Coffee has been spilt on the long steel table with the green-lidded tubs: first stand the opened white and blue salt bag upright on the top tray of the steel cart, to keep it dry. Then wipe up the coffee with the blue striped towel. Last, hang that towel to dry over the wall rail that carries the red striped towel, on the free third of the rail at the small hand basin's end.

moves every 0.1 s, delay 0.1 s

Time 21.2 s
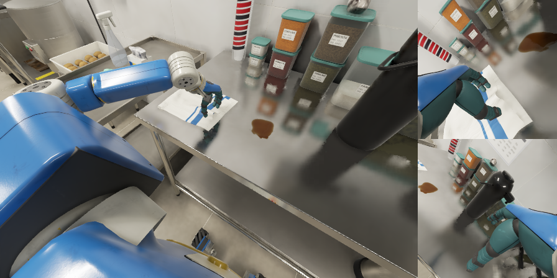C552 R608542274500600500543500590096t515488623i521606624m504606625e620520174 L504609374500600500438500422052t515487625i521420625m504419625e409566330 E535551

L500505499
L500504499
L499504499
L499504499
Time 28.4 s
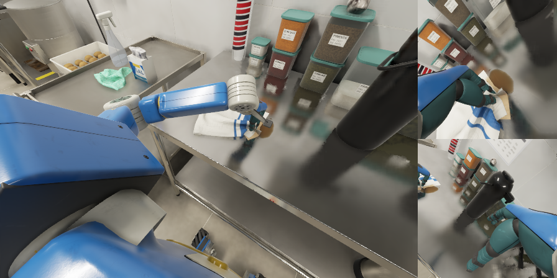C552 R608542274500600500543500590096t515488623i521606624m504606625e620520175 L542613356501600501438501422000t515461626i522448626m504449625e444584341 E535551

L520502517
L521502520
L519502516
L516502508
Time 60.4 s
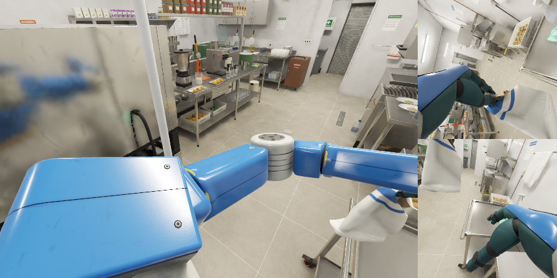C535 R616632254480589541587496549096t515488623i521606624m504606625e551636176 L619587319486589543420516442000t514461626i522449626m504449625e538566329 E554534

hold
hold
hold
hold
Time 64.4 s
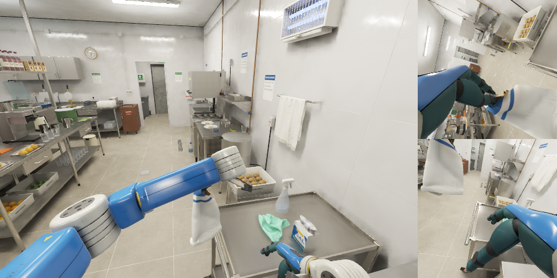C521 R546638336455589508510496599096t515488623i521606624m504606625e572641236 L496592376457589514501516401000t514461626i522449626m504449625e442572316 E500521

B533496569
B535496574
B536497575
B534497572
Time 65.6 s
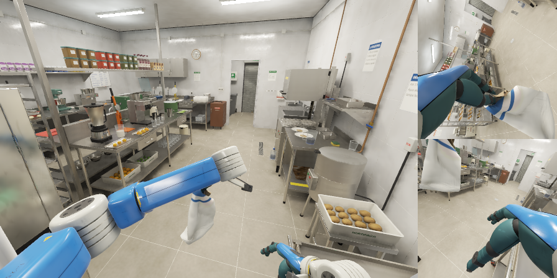C522 R546638334455589508510496599096t515488623i521606624m504606625e572641236 L496592375457589514501516401000t514461626i522449626m504449625e441571314 E500521

B515500499
B521500500
B527500500
B533500500
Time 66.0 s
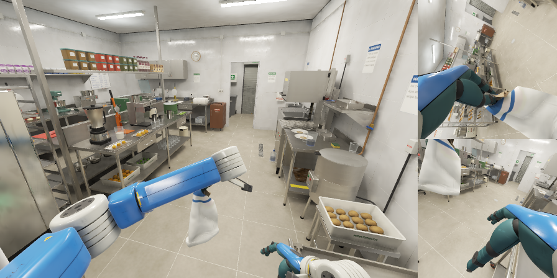C521 R546638336455589508510496599096t515488623i521606624m504606625e572641238 L496592376457589514501516401000t514461626i522449626m504449625e441572315 E500521

B538500500
B543500500
B549500500
B553500500
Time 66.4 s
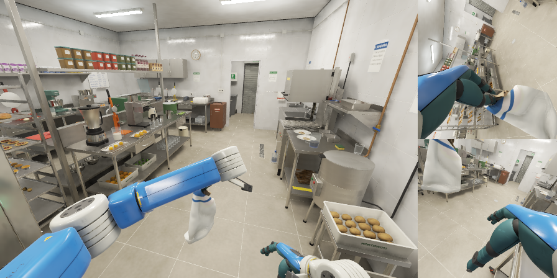C521 R546638335455589508510496599096t515488623i521606624m504606625e572641236 L496592376457589514501516401000t514461626i522449626m504449625e441572313 E500521

B557500500
B561500500
B565500500
B568500500
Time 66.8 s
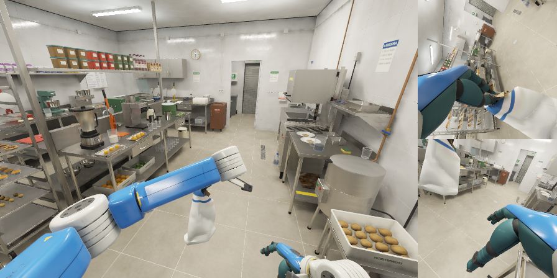C521 R546638335455589508510496599096t515488623i521606624m504606625e572641234 L496592376457589514501516401000t514461626i522449626m504449625e441571312 E500521

B570500500
B572500500
B573500500
B575500500
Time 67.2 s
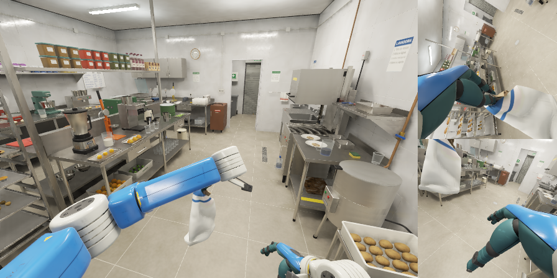C521 R546638335455589508510496599096t515488623i521606624m504606625e572641233 L496592376457589514501516401000t514461626i522449626m504449625e441571311 E500521

B574500500
B575500501
B574500501
B571500500
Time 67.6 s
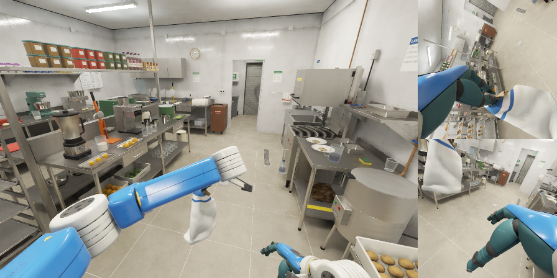C522 R546638335455589508510496599096t515488623i521606624m504606625e572641237 L496592376457589514501516401000t514461626i522449626m504449625e441571315 E500521

B569500500
B568500500
B566500500
B562500500
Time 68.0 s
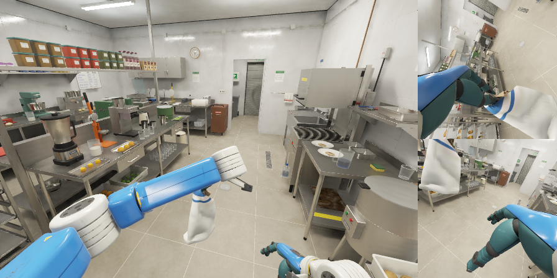C522 R546638335455589508510496599096t515488623i521606624m504606625e572641234 L496592375457589514501516401000t514461626i522449626m504449625e441571311 E500521

B558500500
B554500500
B549500500
B545500500
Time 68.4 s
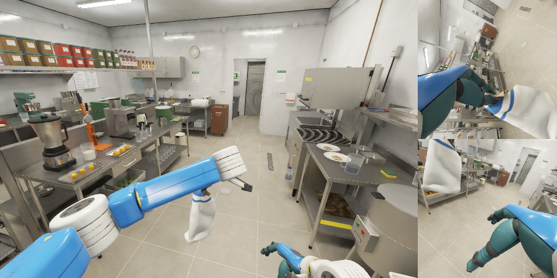C522 R546638334455589508510497599096t515488623i521606624m504606625e572641234 L496593375457589514501516401000t514461626i522449626m504449625e441571311 E500521

B540500500
B535500500
B529500500
B523500500
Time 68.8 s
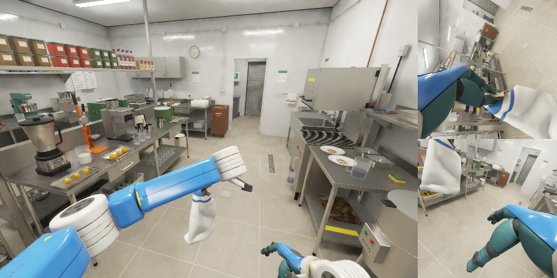C522 R546638335455589508510496599096t515488623i521606624m504606625e572641235 L496592375457589514501516401000t514461626i522449626m504449625e441571313 E500521

B516500500
B510500500
B505500500
B503500500
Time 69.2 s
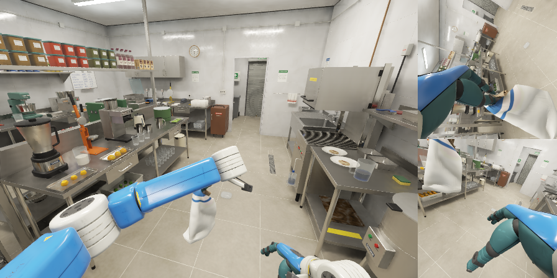C522 R546638334455589508510496599096t515488623i521606624m504606625e572641236 L496592375457589514501516401000t514461626i522449626m504449625e441571314 E500521

B505500499
B509499498
B514498498
B518498497
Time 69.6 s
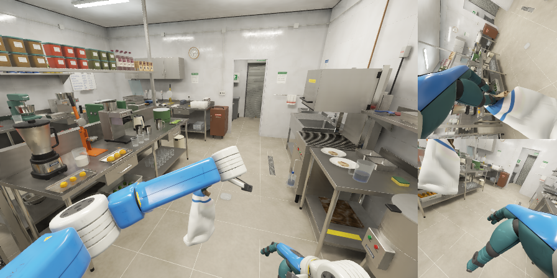C521 R547637336455589508510496599096t515488623i521606624m504606625e572641238 L496592376457589514501516401000t514461626i522449626m504449625e441572316 E500521

B522498496
B526498495
B530497495
B534497494
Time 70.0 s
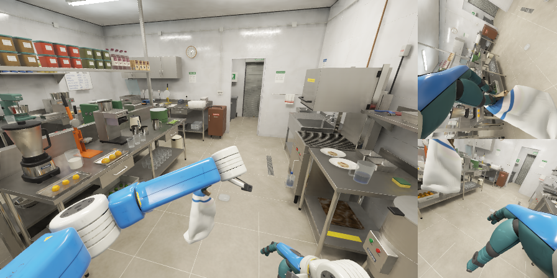C521 R546638335455589508510496599096t515488623i521606624m504606625e572641236 L496592376457589514501516401000t514461626i522449626m504449625e440572314 E500521

B537496493
B541496492
B545496492
B549495492
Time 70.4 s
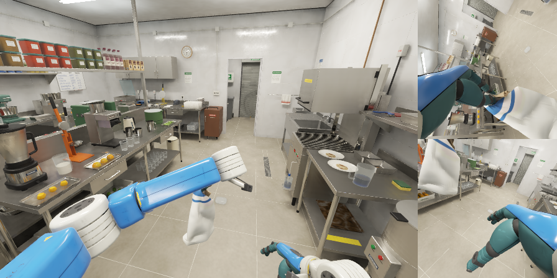C521 R546638335455589508510496599096t515488623i521606624m504606625e572641236 L496592376457589514501516401000t514461626i522449626m504449625e440572313 E500521

B552495491
B554495490
B556494489
B559493489
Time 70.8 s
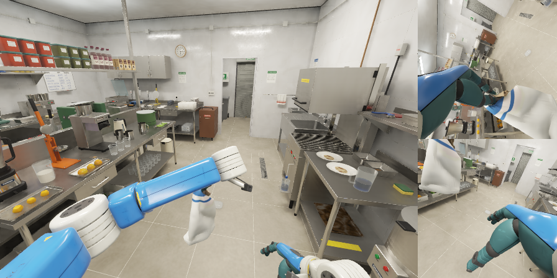C521 R546638335455589508510496599096t515488623i521606624m504606625e572641235 L496592376457589514501516401000t514461626i522449626m504449625e440571312 E500521

B563494489
B565494489
B567493488
B570492487
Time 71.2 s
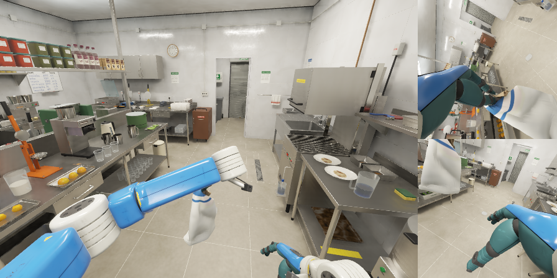C521 R546638335455589508510496599096t515488623i521606624m504606625e572641234 L496592376457589514501516401000t514461626i522449626m504449625e440572312 E500521

B569493487
B571493487
B574492487
B575492487
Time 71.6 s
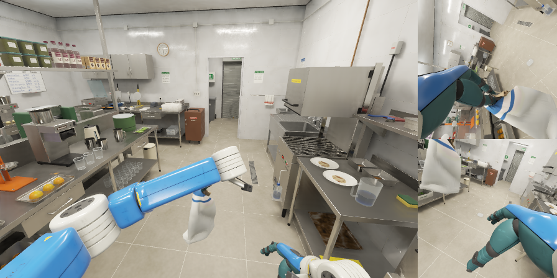C521 R546638335455589508510496599096t515488623i521606624m504606625e572641234 L496592376457589514501516401000t514461626i522449626m504449625e440571311 E500521

B575492486
B575493486
B576492486
B576492486
